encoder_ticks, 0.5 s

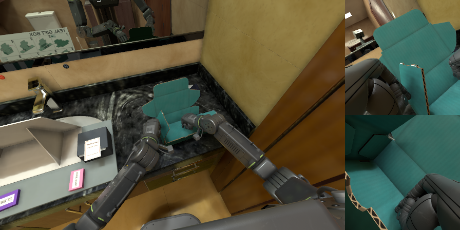R joints 15 30 -30 92 45 -41 -10, 537 -145 12, 17 18 -97, 82 51 24, 0, tips 18 37 67, 14 43 105, 5 36 63, -9 34 56, -18 32 50. L joints 9 12 -45 110 -28 -52 58, 494 -21 99, 48 -26 -84, -86 3 -51, 0, tips 18 -37 68, 15 -39 104, 5 -37 62, -8 -34 56, -19 -32 50. Torso joints 794. Base. Head -10 51. Camera 123 -13 638, 62 -11 -78, -17 -98 0
2224,2395,1707,3092,2560,1586,1938,0,18,37,67,14,43,105,5,36,63,-9,34,56,-18,32,50,2147,2180,1531,3297,1724,1458,2706,0,18,-37,68,15,-39,104,5,-37,62,-8,-34,56,-19,-32,50,794,0,0,2048,1934,2629

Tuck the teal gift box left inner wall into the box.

2228,2387,1700,3072,2560,1588,1931,0,18,37,67,13,49,106,5,36,63,-9,34,56,-18,32,50,2147,2133,1513,3228,1629,1486,2743,0,18,-37,68,14,-42,105,5,-37,62,-8,-33,56,-19,-32,50,793,0,0,2048,1934,2629
